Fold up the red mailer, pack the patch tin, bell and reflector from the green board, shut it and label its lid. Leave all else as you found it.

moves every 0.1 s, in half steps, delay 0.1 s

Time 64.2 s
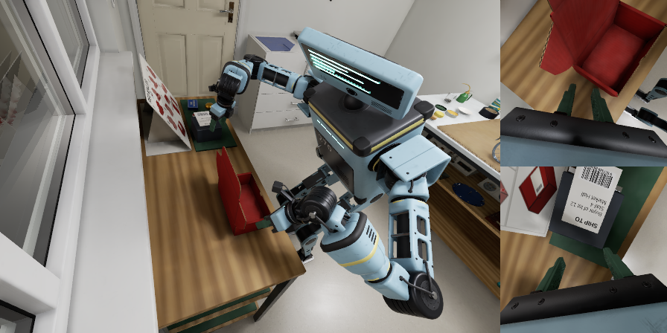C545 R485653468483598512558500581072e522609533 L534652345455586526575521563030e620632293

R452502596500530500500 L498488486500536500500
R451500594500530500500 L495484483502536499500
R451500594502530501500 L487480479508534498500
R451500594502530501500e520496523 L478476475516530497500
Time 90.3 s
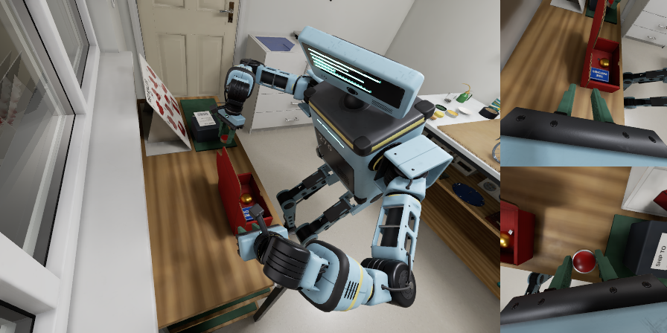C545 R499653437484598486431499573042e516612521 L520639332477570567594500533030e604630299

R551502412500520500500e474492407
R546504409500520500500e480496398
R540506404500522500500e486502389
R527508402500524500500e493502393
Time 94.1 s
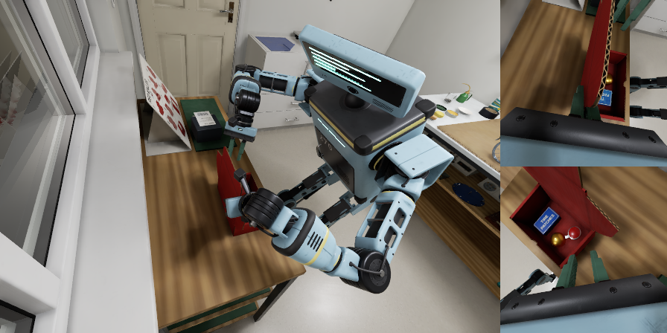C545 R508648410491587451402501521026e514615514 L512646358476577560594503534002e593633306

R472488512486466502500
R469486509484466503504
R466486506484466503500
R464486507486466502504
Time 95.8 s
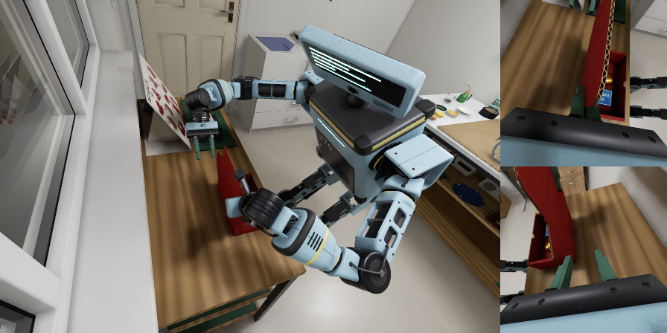C545 R484646402525564427406497466041e513626505 L512646358476577560594503534002e593633306

R548500500
R551500497
R547502490
R544502479500498500500
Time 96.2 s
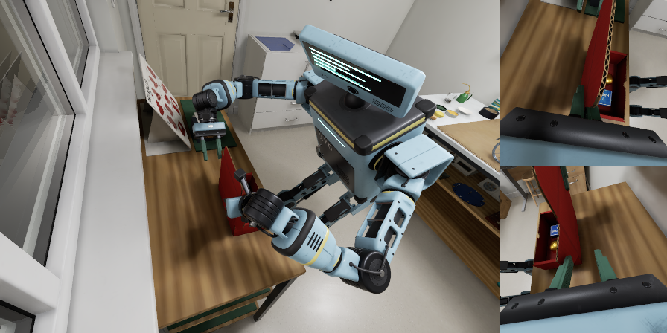C545 R491646402524564427406497466041e514627509 L512646358477577560594503533002e593633306

R536502468
R528500460e494496479
R521500458500500500490e492494473
R514500462e494498473
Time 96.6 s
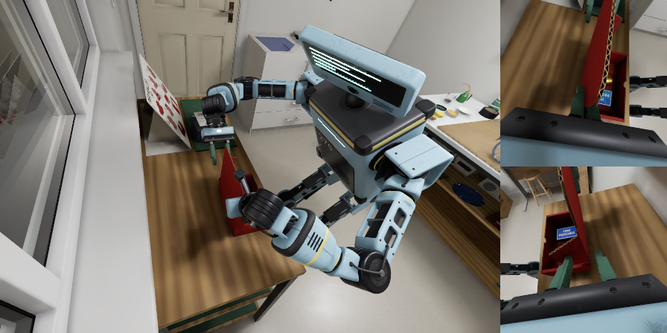C545 R500646395525565428406497465041e513626505 L512646358477577560594502533002e593633306

R509498466498500501482e496502472
R500500473e497502476
R499500477e496498480
R498500486
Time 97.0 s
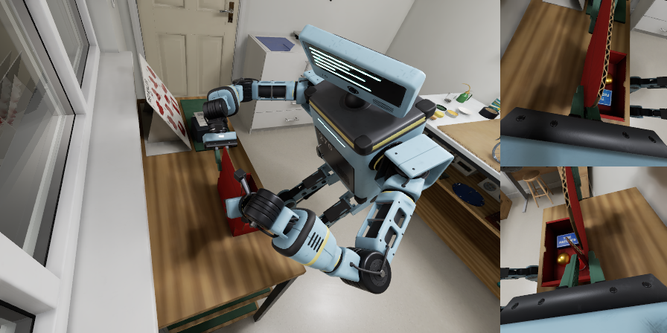C545 R501646389525564428406496465018e512627501 L512646357476577560594503534002e593633306

hold
hold
R498500501500500500482
hold
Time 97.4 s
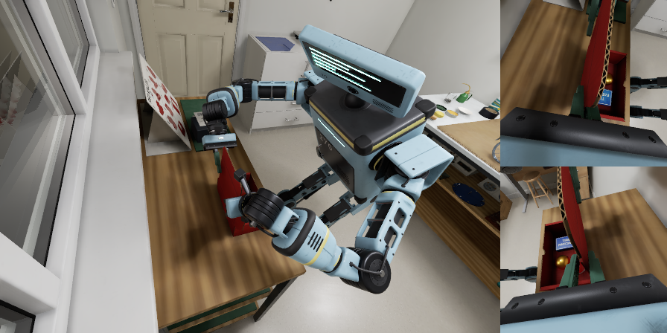C545 R501646388525564428406497465018e512626500 L511646358476577560594503534002e593633306

R500500500
hold
R500500500500502500500
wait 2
L500498500500498500518
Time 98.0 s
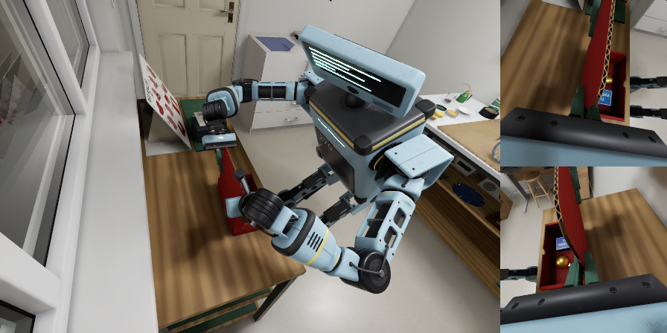C545 R501646388525564428406497465006e512626500 L512646358476577560594503534002e593633306

hold
hold
hold
L501498496
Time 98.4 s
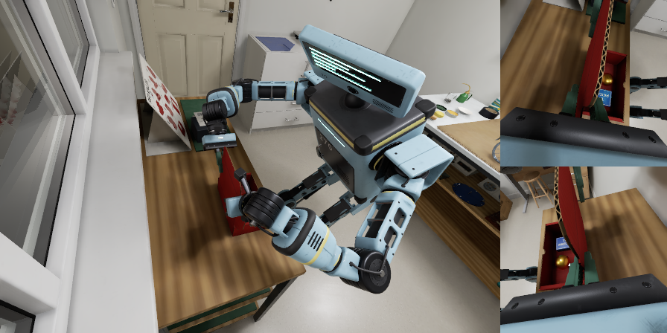C545 R501646388525564428406497465006e512626500 L512646358476577560594503534020e593633306

L512482469504500501500
L522460441507500502506e529478472
L528452425509500503500
L523454424509502503510
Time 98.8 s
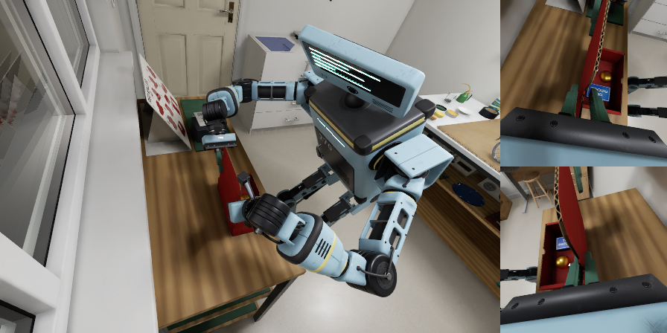C545 R501646388525564428406497465006e512626500 L515640349475574562594503535026e599630302

L499476427509502503500
L475502437512500505503
L462536472511500503500
L464558507509500503500
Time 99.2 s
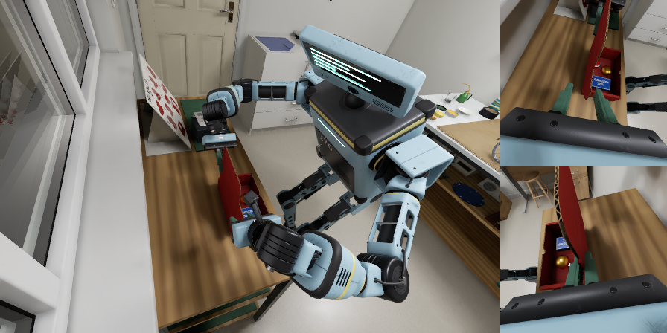C545 R501646388525564427406497465006e512626500 L513637334473568568594503534040e598630302

L488556529507500504500
L516540531
L531520533
L534508536500500500503
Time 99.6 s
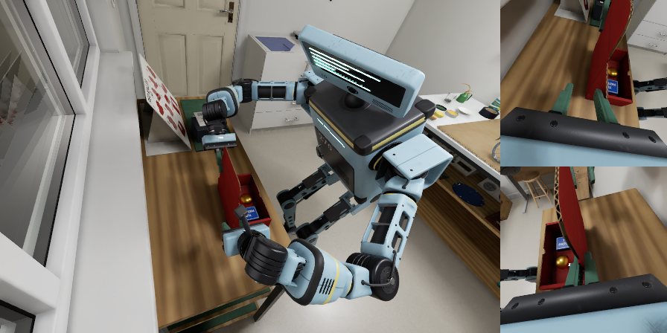C545 R501646388525564428406497465006e512626500 L511647339472564571594503534039e600636303

L523506541500500500503
L511504545
L502504548e495502504
L494502550501502498490
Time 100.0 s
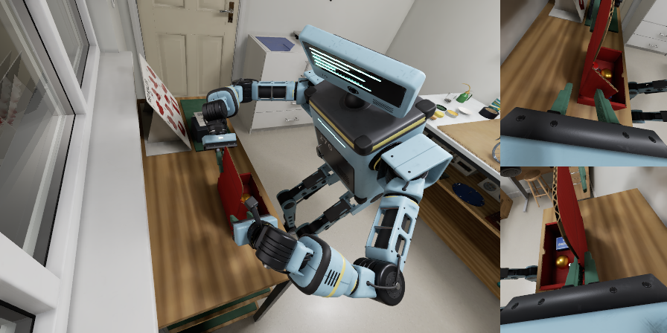C545 R501646388525564428407496464006e512626500 L516648347471564571594504535042e604639302

L487500541
L485500534500500500486
L484498524
L485500521500500500490
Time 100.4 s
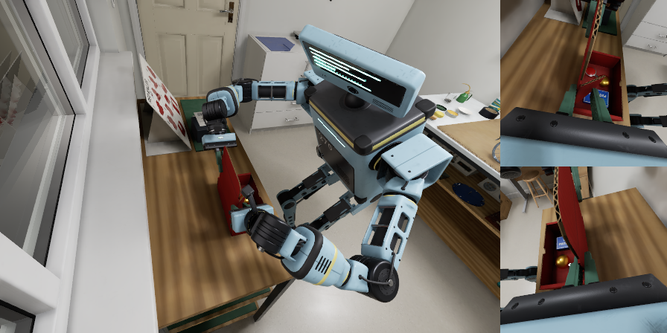C545 R501646388525565428406497465006e512626500 L514648355472564571594503534019e601639304

L489500512500500500482
hold
hold
hold
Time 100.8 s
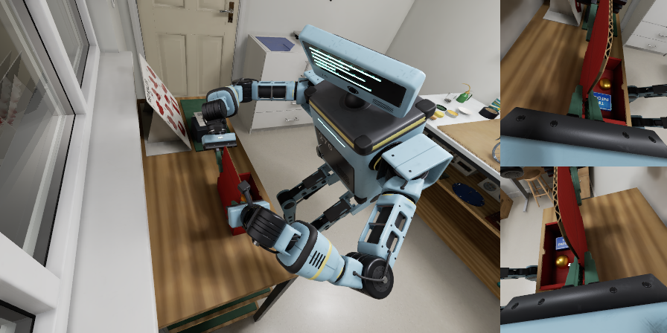C545 R501646388525565428407497464006e512626500 L512648358473565571594503533006e598639306

hold
R501500496499504498510
hold
hold
R499500498
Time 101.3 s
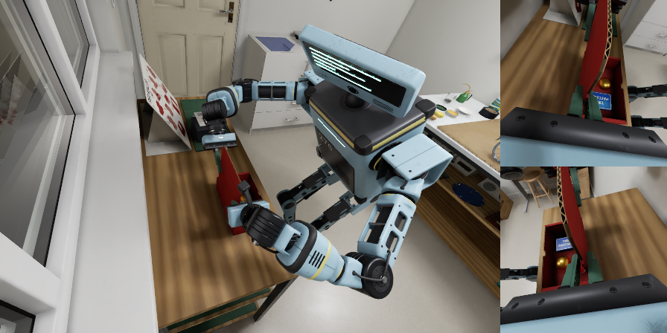C545 R501646388525564428406497465016e512626500 L512648358472564571594503534006e598639306

R497494503502500501510
R494482514507500504500
R490464528512500505500
R483446547516500506500
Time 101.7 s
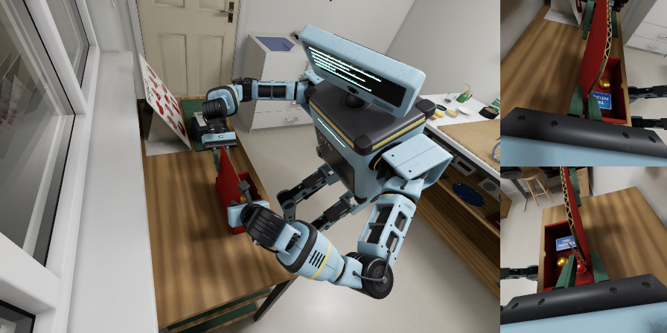C545 R500645389524567429406497465026e512624500 L512648358472564571594503534006e598639306

R473434556519502507500
R468434553521502508500
R456438534523500508506
R439446504523500506500e492434444 L500500500
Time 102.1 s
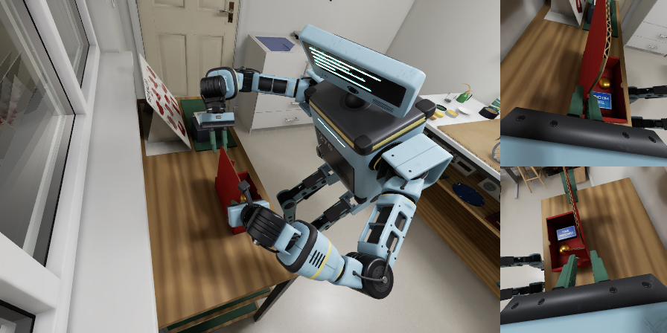C545 R495631400519577439406497466026e511613502 L512648358472564571594503534006e598639306

R446462472521500506508
R482480441521500506500
R513494419523500506503
R528502412523500506500
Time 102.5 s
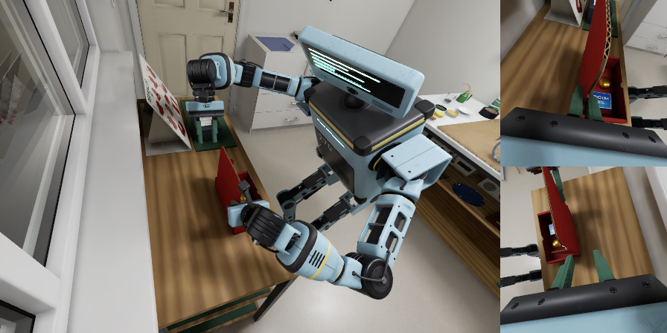C545 R486623395516587452406498465036e510601487 L512648358472564571594503534006e598640305

R534504419519500507503
R536504433514502506500
R542504452511502503500e517482447
R546504478e505492490
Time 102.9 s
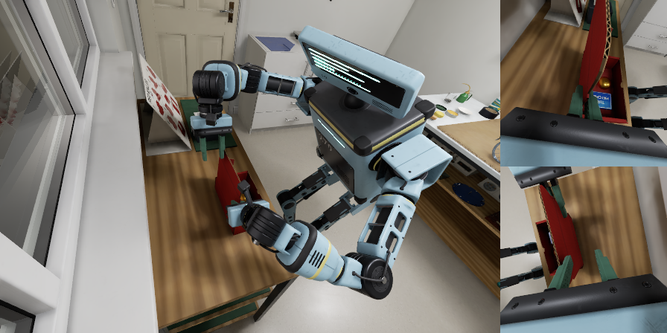C545 R493623378512593466406499465042e514596465 L512648358472564571594503534006e598640306

R545510497e494506516
R544522508e489510526
R540534509e489520526 Le498500501
R533544507e490528524
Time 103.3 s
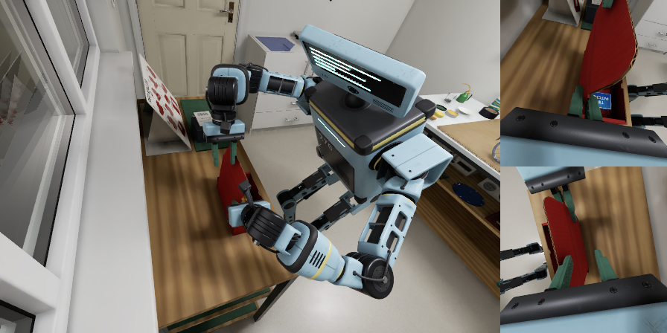C545 R503625377511594468406499466042e513596467 L513648358473565571595504532006e599639305

R526548505499500498497e492524515
R520550502
R513540500
hold
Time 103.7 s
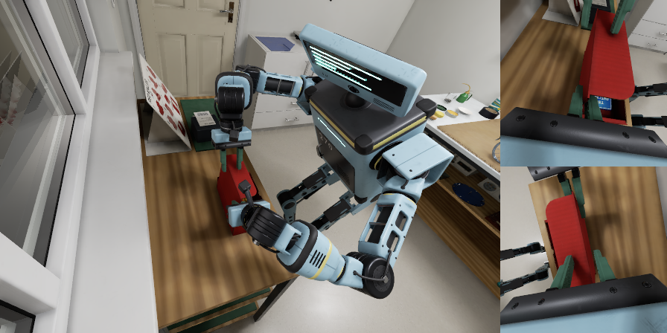C545 R507632378511594468406499466038e512599470 L513648358473565571595504532006e599639306

R500512500
R500508500
hold
hold
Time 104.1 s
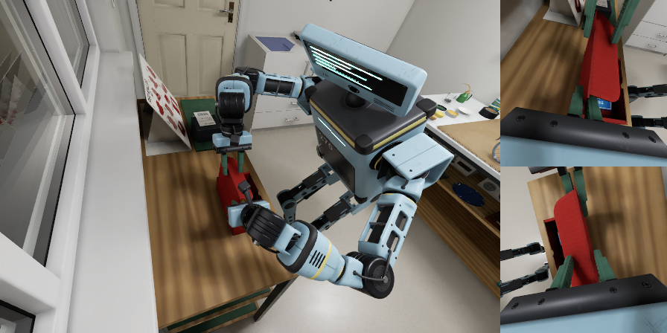C545 R508635378512594468406500466039e512601470 L512648358473564571594503533006e599639306

hold
L498500501502498499510
L498500501502498499508
hold
hold
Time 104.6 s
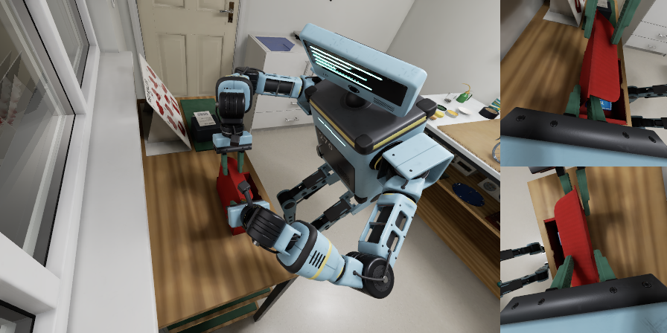C545 R508635378512594468406500466039e512601470 L512648358473564572594503534014e599639306

L504500499500498500514
L513500494
L521500485500500500521
L523500479
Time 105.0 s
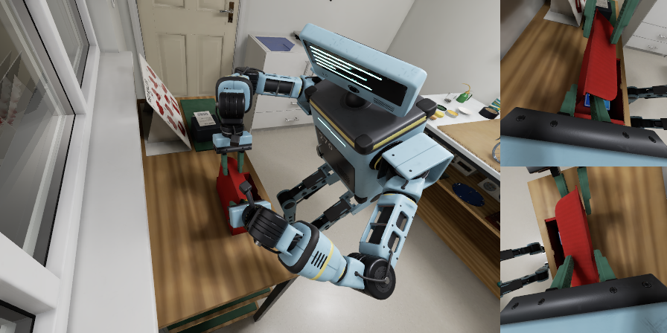C545 R508635378512594468406500466039e512601470 L514648358472564571594503535028e600639305

L521498466
L523494451498500499500
L535492437493500498500
L555496433490500495500
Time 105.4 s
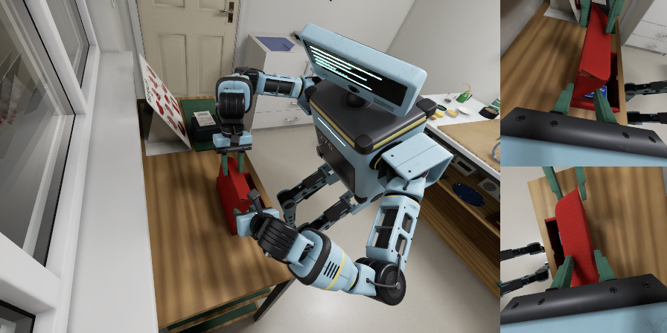C545 R509635378512594468406500466039e512601470 L519647350472565571594503534037e606638302

L572502433489500491500
L584506437487500491500
L572510455489500493500
L537506478494500495500
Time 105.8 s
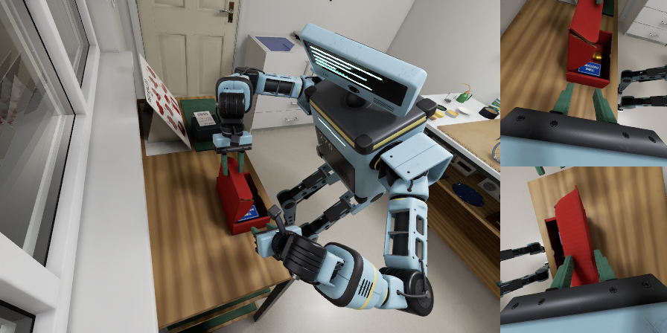C545 R509635378512594468406500466039e512601470 L534647336475572565594501535037e619635295

L507502496
hold
hold
hold
